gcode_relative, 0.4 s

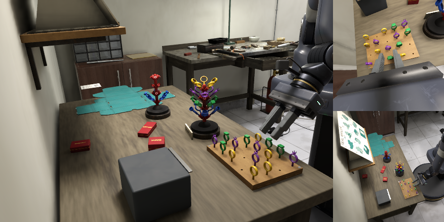R 451 167 868, 70 -7 -71, -10 -100 0, 27. Base. Camera 918 552 1151, -41 -84 -36, -89 46 -6

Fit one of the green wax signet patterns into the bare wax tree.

G91 G1 X0.0 Y-0.2 Z-11.2
